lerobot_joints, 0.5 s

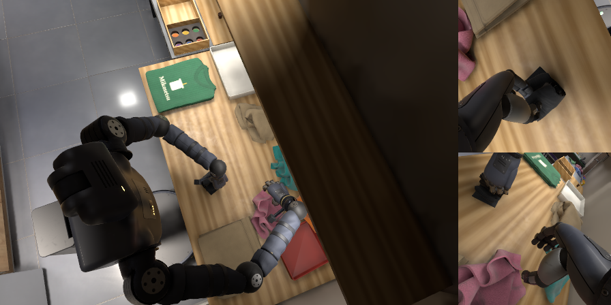R joints 60 24 -71 55 101 -67 -78, 590 -110 913, 0 0 -100, -9 100 0, 55, tips 15 12 124, 21 81 125, 4 82 125, -12 82 122, -28 84 109. L joints 29 21 -63 95 37 -88 -21, 379 88 822, -11 55 -83, -14 82 56, 1, tips 18 -44 122, 17 -61 126, 4 -59 125, -13 -54 121, -28 -55 109. Torso joints 827. Base. Camera 258 -191 2136, 18 27 -95, 92 -38 7
{"right_j1.pos": 59.8, "right_j2.pos": 24.1, "right_j3.pos": -71.1, "right_j4.pos": 54.9, "right_j5.pos": 101.3, "right_j6.pos": -66.7, "right_j7.pos": -77.8, "right_grip.pos": 57, "right_thumb_x.pos": 14.6, "right_thumb_y.pos": 11.8, "right_thumb_z.pos": 124.3, "right_index_x.pos": 21.0, "right_index_y.pos": 81.5, "right_index_z.pos": 125.1, "right_middle_x.pos": 4.1, "right_middle_y.pos": 81.9, "right_middle_z.pos": 125.2, "right_ring_x.pos": -12.5, "right_ring_y.pos": 82.3, "right_ring_z.pos": 121.7, "right_little_x.pos": -27.5, "right_little_y.pos": 84.3, "right_little_z.pos": 109.5, "left_j1.pos": 29.2, "left_j2.pos": 21.4, "left_j3.pos": -63.2, "left_j4.pos": 94.7, "left_j5.pos": 37.0, "left_j6.pos": -87.6, "left_j7.pos": -20.9, "left_grip.pos": 1, "left_thumb_x.pos": 17.8, "left_thumb_y.pos": -44.0, "left_thumb_z.pos": 121.6, "left_index_x.pos": 17.3, "left_index_y.pos": -61.4, "left_index_z.pos": 125.7, "left_middle_x.pos": 3.9, "left_middle_y.pos": -58.8, "left_middle_z.pos": 125.1, "left_ring_x.pos": -12.8, "left_ring_y.pos": -53.7, "left_ring_z.pos": 121.5, "left_little_x.pos": -28.0, "left_little_y.pos": -55.0, "left_little_z.pos": 109.4, "t1.pos": 826.8, "forward.pos": 0.0, "left.pos": 0.0, "turn_left.pos": 0.0}

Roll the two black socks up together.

{"right_j1.pos": 59.7, "right_j2.pos": 24.1, "right_j3.pos": -71.1, "right_j4.pos": 54.8, "right_j5.pos": 101.3, "right_j6.pos": -66.7, "right_j7.pos": -77.8, "right_grip.pos": 57, "right_thumb_x.pos": 14.8, "right_thumb_y.pos": 11.4, "right_thumb_z.pos": 124.3, "right_index_x.pos": 20.9, "right_index_y.pos": 81.6, "right_index_z.pos": 125.1, "right_middle_x.pos": 4.1, "right_middle_y.pos": 81.6, "right_middle_z.pos": 125.2, "right_ring_x.pos": -12.4, "right_ring_y.pos": 82.0, "right_ring_z.pos": 121.7, "right_little_x.pos": -27.4, "right_little_y.pos": 84.3, "right_little_z.pos": 109.5, "left_j1.pos": 34.8, "left_j2.pos": 7.8, "left_j3.pos": -71.9, "left_j4.pos": 78.2, "left_j5.pos": 30.9, "left_j6.pos": -98.1, "left_j7.pos": -20.1, "left_grip.pos": 0, "left_thumb_x.pos": 20.5, "left_thumb_y.pos": -76.0, "left_thumb_z.pos": 102.3, "left_index_x.pos": 20.0, "left_index_y.pos": -36.2, "left_index_z.pos": 114.8, "left_middle_x.pos": 4.4, "left_middle_y.pos": -47.7, "left_middle_z.pos": 119.1, "left_ring_x.pos": -12.8, "left_ring_y.pos": -52.7, "left_ring_z.pos": 121.4, "left_little_x.pos": -28.0, "left_little_y.pos": -54.9, "left_little_z.pos": 109.4, "t1.pos": 826.8, "forward.pos": 0.0, "left.pos": 0.0, "turn_left.pos": 0.0}
